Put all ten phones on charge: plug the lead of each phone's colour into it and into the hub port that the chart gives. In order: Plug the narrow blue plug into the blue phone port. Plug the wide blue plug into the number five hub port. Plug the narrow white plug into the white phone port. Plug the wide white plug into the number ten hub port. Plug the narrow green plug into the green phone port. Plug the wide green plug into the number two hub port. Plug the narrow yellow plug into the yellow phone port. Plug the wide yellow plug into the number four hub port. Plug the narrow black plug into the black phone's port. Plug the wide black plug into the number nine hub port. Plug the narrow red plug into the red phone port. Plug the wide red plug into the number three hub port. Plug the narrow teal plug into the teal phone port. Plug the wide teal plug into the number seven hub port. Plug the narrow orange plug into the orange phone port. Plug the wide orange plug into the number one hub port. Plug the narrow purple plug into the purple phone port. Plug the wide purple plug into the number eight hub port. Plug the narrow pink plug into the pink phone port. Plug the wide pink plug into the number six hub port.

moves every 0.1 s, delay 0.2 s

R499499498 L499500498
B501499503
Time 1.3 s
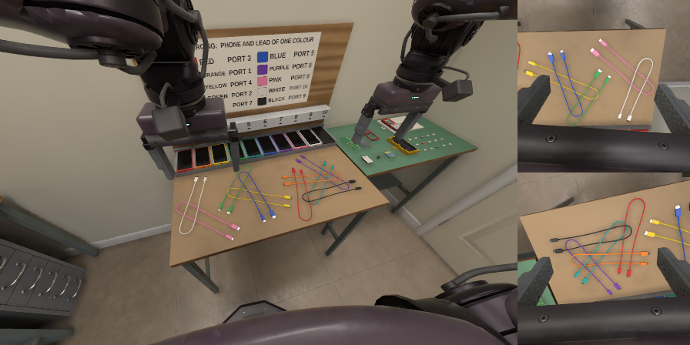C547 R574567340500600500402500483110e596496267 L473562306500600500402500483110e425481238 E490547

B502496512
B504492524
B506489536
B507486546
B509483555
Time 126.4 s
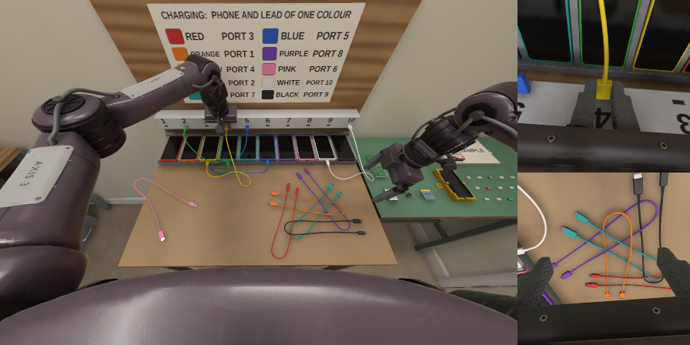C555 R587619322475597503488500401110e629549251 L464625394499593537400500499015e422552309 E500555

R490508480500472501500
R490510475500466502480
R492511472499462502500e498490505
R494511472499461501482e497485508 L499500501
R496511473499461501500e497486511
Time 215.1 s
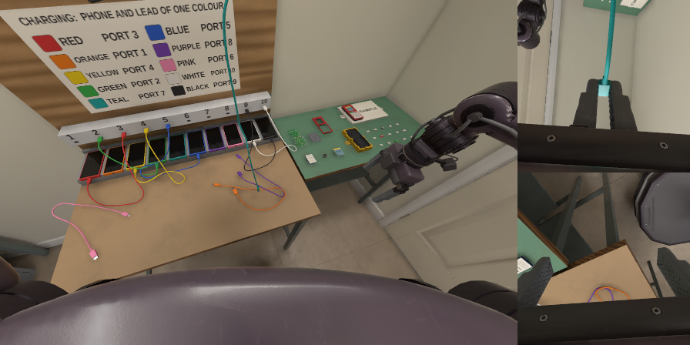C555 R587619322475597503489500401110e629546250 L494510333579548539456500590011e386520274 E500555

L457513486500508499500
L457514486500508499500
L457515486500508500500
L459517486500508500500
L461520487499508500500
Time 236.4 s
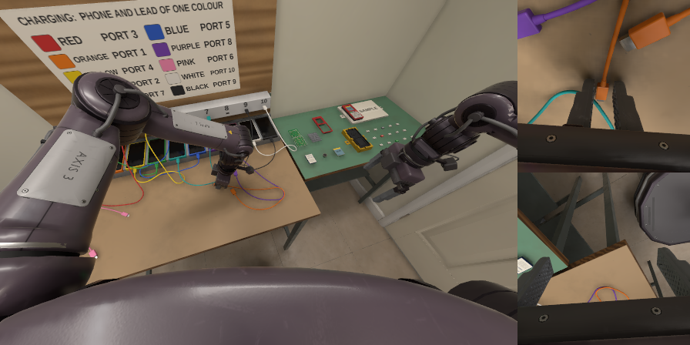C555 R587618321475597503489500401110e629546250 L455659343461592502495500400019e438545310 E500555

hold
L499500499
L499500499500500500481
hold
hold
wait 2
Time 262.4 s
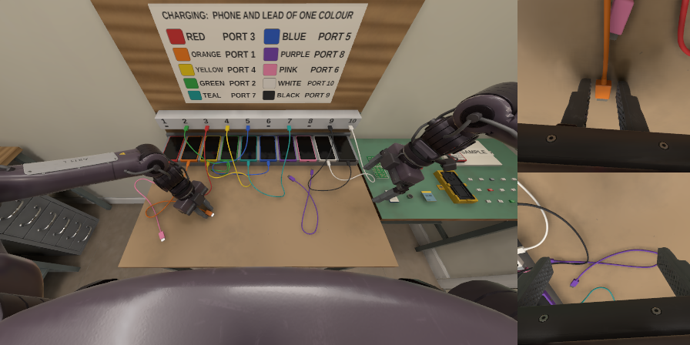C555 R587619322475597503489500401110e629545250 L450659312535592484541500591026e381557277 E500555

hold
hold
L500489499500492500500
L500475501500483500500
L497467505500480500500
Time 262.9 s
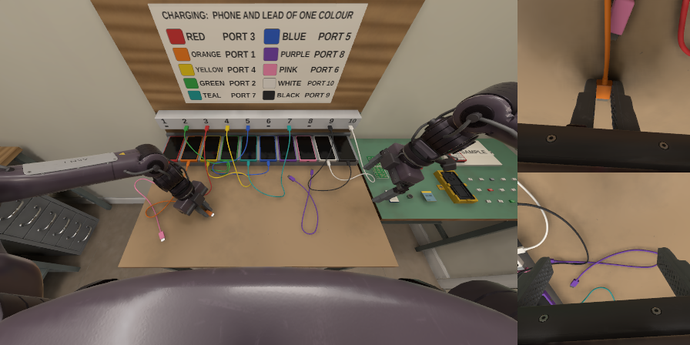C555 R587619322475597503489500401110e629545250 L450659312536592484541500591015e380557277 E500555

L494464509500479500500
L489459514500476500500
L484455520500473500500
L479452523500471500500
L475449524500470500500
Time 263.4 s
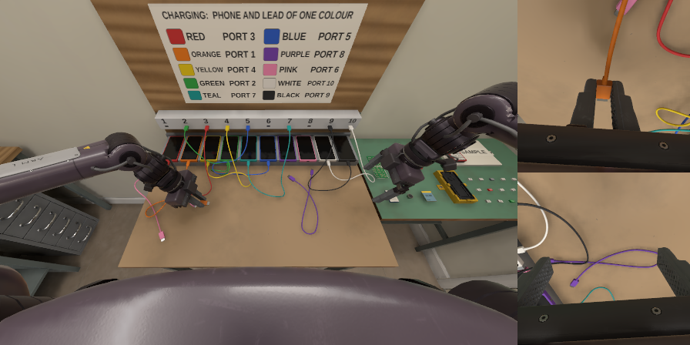C555 R587619322475597503489500401110e629545250 L448641317539592499503500600015e374553265 E500555

L472451526500469500500
L469456530500467499500
Re499499501 L464471537500464499500e501492501
L460487542500463500500
L458502545500464501500
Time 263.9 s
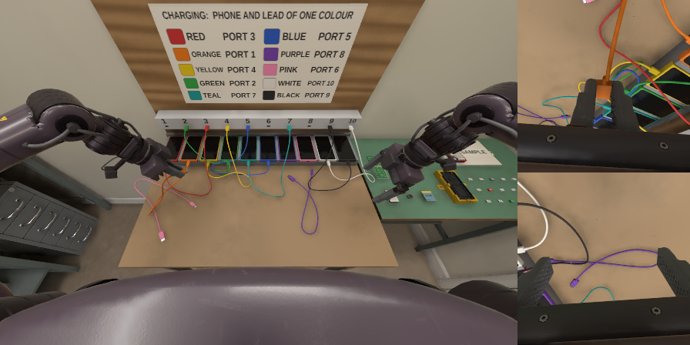C555 R587619322475597503489500401110e629545250 L433615332533592521446500584015e370549255 E500555

L458515545500465501500
L459521544501466500500
L461522542501468500500
L466521543500473501500
L474518545500480501500e521501539
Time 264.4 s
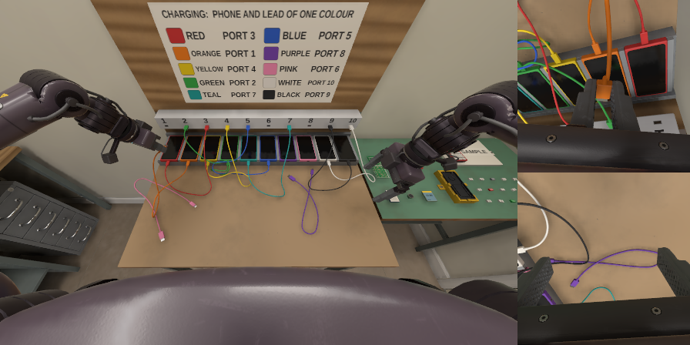C555 R587618322475597503489500401110e629545250 L411617356512592537405501530015e373547262 E500555

L487512544501489501500e524499539
L497506541
L501503533
L501501525
L500500513
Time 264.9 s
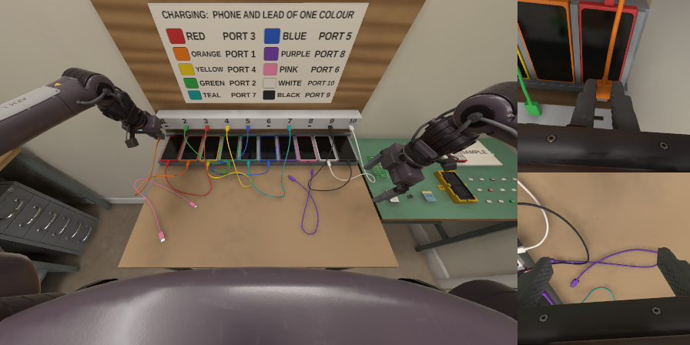C555 R587619321476597503489500401110e629545250 L399625380500592539400500499015e384548281 E500555

hold
hold
hold
L500500502
L501501505
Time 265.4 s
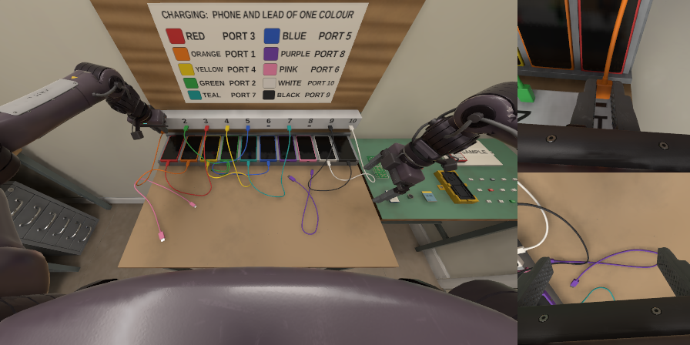C555 R587619321475597503489500401110e629545250 L399625388500592539400500499015e389549287 E500555

L501500505
L500499505
L500499504
L500500504
L500500506
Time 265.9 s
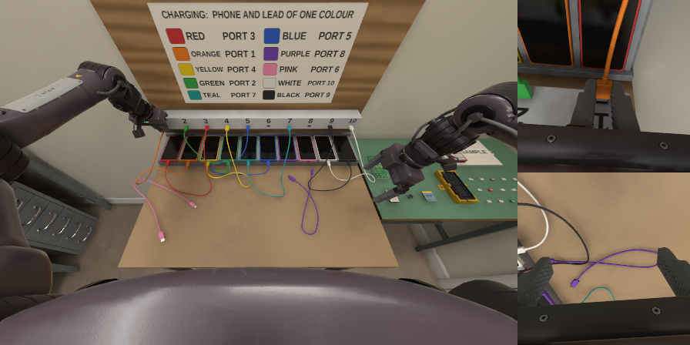C555 R587619321475597503489500401110e629545250 L399625390500592539400500499015e391549290 E500555

L499500507
L500500509
L500500509
L500501509
hold
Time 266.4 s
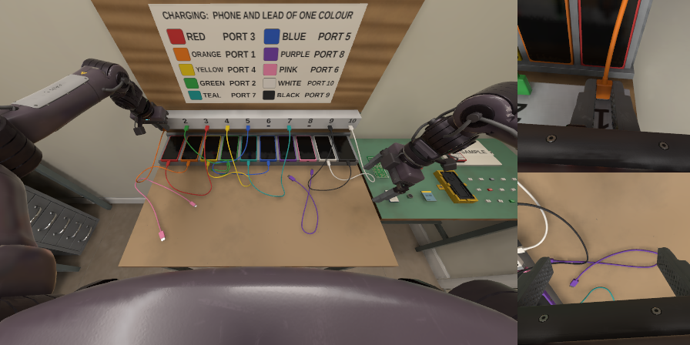C555 R587619322475597503489500401110e629545251 L399625393500593538400500500015e394549294 E500555

hold
hold
R490496509500509501491 L500500503
R480492518500520502476 L500500501501500499512
R473489526501528502500 L500500501501500499500
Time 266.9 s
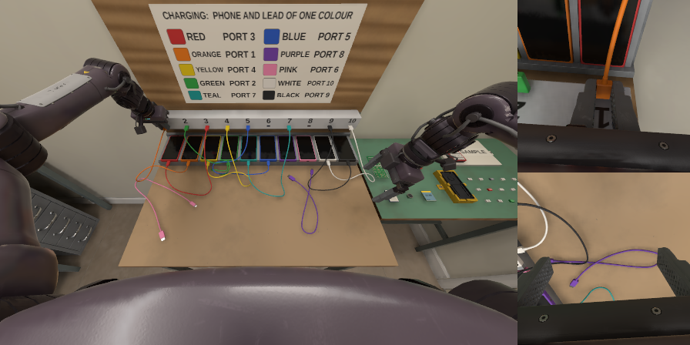C555 R587619322475597503489500401110e629545251 L399625394499593538400500499015e395549295 E500555

R471488531502534502461
R471491533502537503500
R472497534503538503464
R476510533503539502500
R479524530503538502479
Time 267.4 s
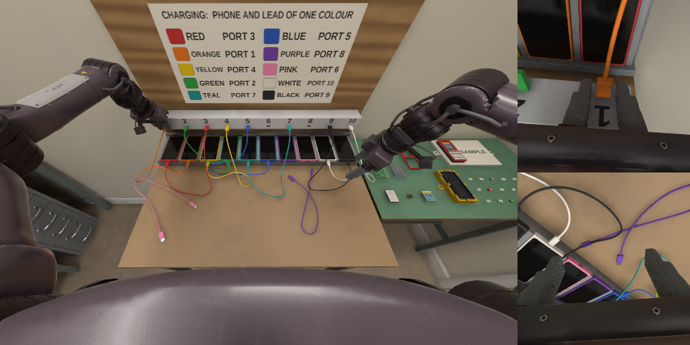C555 R574614336477596518438500421077e626540259 L399625394500592539400500499027e395549293 E500555

R482539527504537502500
R486549525504535501488 L500497497
R489551522504533501500 L500489494
R491547518504530500494e471518538 L500480488
R493537512503524500500e473515531 L501477474500501500500e482489482
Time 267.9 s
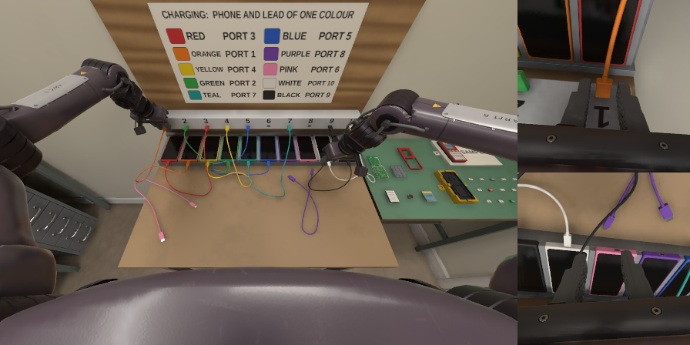C555 R562630353494594534402500481030e617542279 L399625393500592539400500499027e394549292 E500555

R496525507502517500500 L502480460500504500514e474490472
R499513502501509499500 L507486450499514500500
L514493445497525500530
R502500499501500500500 L517499445496532501500
L517503448496535502540
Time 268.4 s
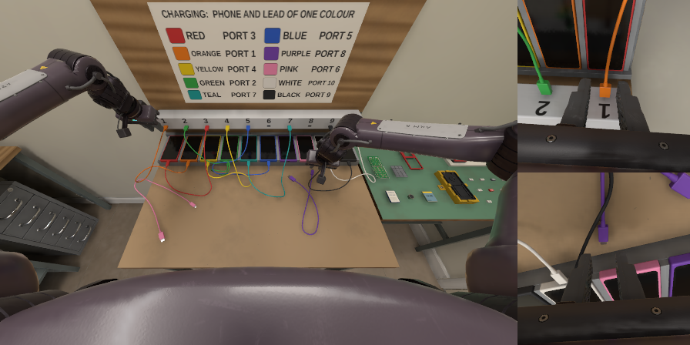C555 R558648359508592538402500521024e605549292 L401615377503592539400500509027e382544277 E500555

L515504449496537502532
L512504449496537502534
L509504448497537502500
R500499499 L506504448497537503519
L503504449497535503500
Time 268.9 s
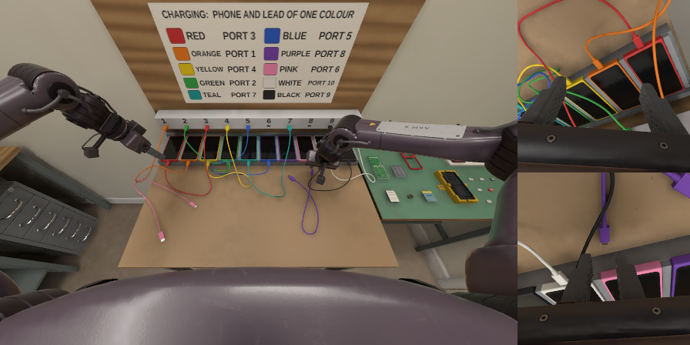C555 R559648360508592538402500521024e605549292 L408616348521595524427499568084e373546261 E500555

L501503454498532503507
L500502464499525502500
L500501475499518501500
L500501486499510501500
hold
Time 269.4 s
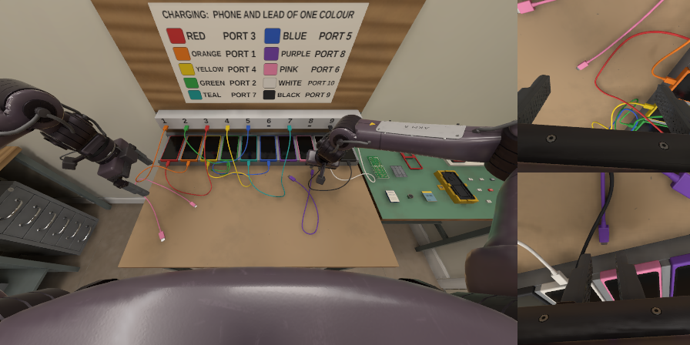C555 R559648360508592538402500521024e605549292 L410618324525597506479499598110e369548250 E500555

hold
hold
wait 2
R502499499 L501498499
hold
R502500500 L502499499
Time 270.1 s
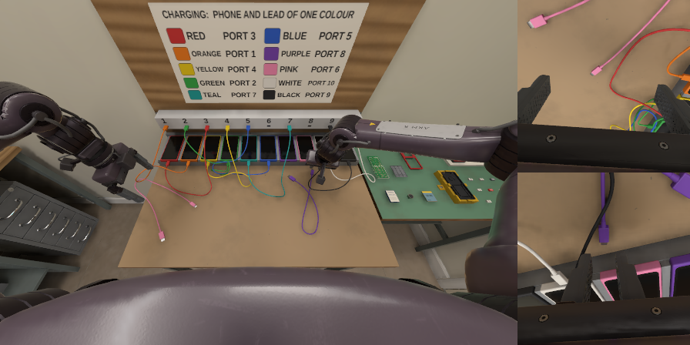C555 R559648360508592538402500521024e605549292 L410619320525597503488500599110e369549249 E500555

hold
hold
hold
R499510497500503500496
R497521497500506500495
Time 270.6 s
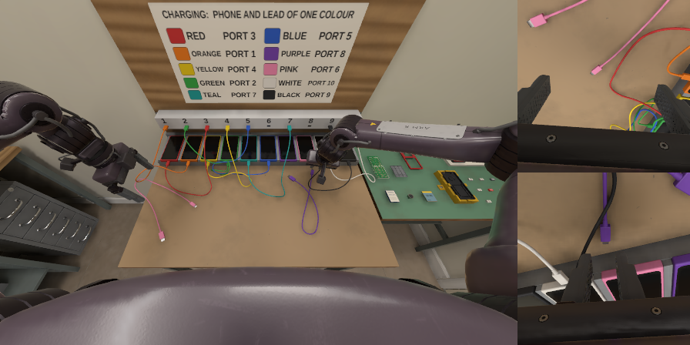C555 R559648360508592538402500521024e605549292 L410619320525597503487500599110e369549249 E500555

R498524498 L500499499
R500520499500502500500
R501512498
R500505498
R500504498500500501481
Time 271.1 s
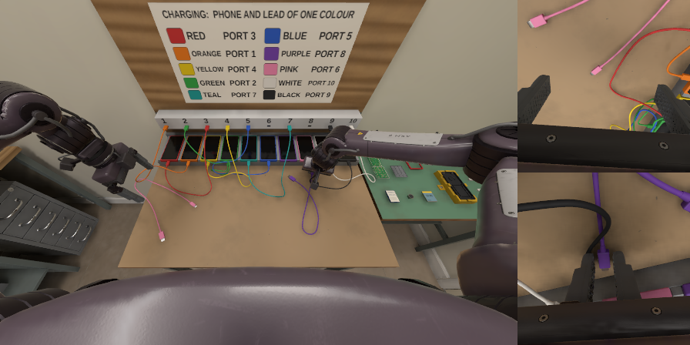C555 R558658360511592538404501527019e602554295 L410619320525597503487500599110e369549249 E500555

hold
hold
hold
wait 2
R492497497
R484491495
